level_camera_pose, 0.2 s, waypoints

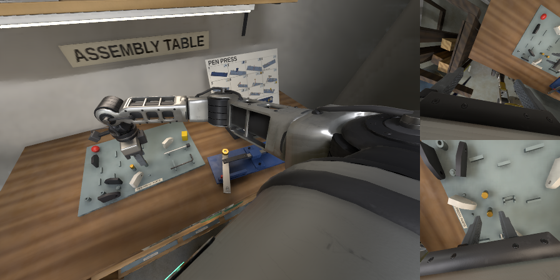R -253 429 299, 0 100 0, -43 0 90, 38. L -530 94 10, 0 100 0, 79 0 62, 110. Base. Head -38 48. Camera 1344, 0 74 67, 100 0 0
R437607325500600500457500590038 L368523252500600500579500562110 B500500500 E500500

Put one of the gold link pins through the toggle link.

R437611325500600500457500590038 E502500
